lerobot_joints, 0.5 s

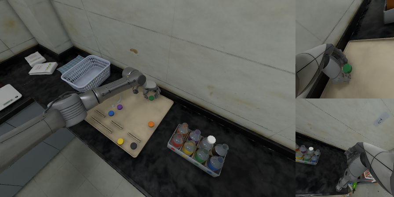R joints 81 56 -44 100 -113 96 -126, 632 -150 1206, 0 0 -100, 100 0 0, 104, tips 9 -10 133, 25 112 135, 7 113 135, -11 113 131. L joints 45 44 -30 45 76 -50 -33, 766 503 779, 0 0 -100, -93 38 0, 43, tips 14 -21 134, 26 -79 135, 7 -80 135, -11 -43 71. Torso joints 746. Base. Camera 451 71 1470, 33 50 -80, 81 -58 -3
{"right_j1.pos": 81.3, "right_j2.pos": 56.4, "right_j3.pos": -43.8, "right_j4.pos": 100.4, "right_j5.pos": -113.1, "right_j6.pos": 96.4, "right_j7.pos": -125.8, "right_grip.pos": 100, "right_thumb_x.pos": 8.8, "right_thumb_y.pos": -9.9, "right_thumb_z.pos": 133.1, "right_index_x.pos": 24.9, "right_index_y.pos": 112.2, "right_index_z.pos": 134.9, "right_middle_x.pos": 6.5, "right_middle_y.pos": 112.7, "right_middle_z.pos": 135.3, "right_ring_x.pos": -11.4, "right_ring_y.pos": 113.1, "right_ring_z.pos": 131.4, "left_j1.pos": 44.6, "left_j2.pos": 43.8, "left_j3.pos": -29.6, "left_j4.pos": 44.6, "left_j5.pos": 75.7, "left_j6.pos": -50.0, "left_j7.pos": -33.0, "left_grip.pos": 41, "left_thumb_x.pos": 13.7, "left_thumb_y.pos": -20.6, "left_thumb_z.pos": 133.6, "left_index_x.pos": 25.6, "left_index_y.pos": -79.2, "left_index_z.pos": 135.2, "left_middle_x.pos": 6.8, "left_middle_y.pos": -80.4, "left_middle_z.pos": 135.0, "left_ring_x.pos": -10.6, "left_ring_y.pos": -43.2, "left_ring_z.pos": 71.4, "t1.pos": 746.4, "forward.pos": 0.0, "left.pos": 0.0, "turn_left.pos": 0.0}

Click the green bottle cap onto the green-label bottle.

{"right_j1.pos": 81.3, "right_j2.pos": 56.4, "right_j3.pos": -43.8, "right_j4.pos": 100.4, "right_j5.pos": -113.0, "right_j6.pos": 96.4, "right_j7.pos": -125.8, "right_grip.pos": 100, "right_thumb_x.pos": 8.8, "right_thumb_y.pos": -9.9, "right_thumb_z.pos": 133.1, "right_index_x.pos": 24.9, "right_index_y.pos": 112.2, "right_index_z.pos": 134.9, "right_middle_x.pos": 6.5, "right_middle_y.pos": 112.7, "right_middle_z.pos": 135.4, "right_ring_x.pos": -11.4, "right_ring_y.pos": 113.0, "right_ring_z.pos": 131.4, "left_j1.pos": 44.9, "left_j2.pos": 43.0, "left_j3.pos": -29.6, "left_j4.pos": 43.0, "left_j5.pos": 75.9, "left_j6.pos": -49.3, "left_j7.pos": -34.2, "left_grip.pos": 29, "left_thumb_x.pos": 13.9, "left_thumb_y.pos": -25.2, "left_thumb_z.pos": 133.6, "left_index_x.pos": 25.6, "left_index_y.pos": -71.4, "left_index_z.pos": 135.2, "left_middle_x.pos": 6.8, "left_middle_y.pos": -71.8, "left_middle_z.pos": 135.0, "left_ring_x.pos": -10.6, "left_ring_y.pos": -43.2, "left_ring_z.pos": 71.5, "t1.pos": 746.4, "forward.pos": 0.0, "left.pos": 0.0, "turn_left.pos": 0.0}
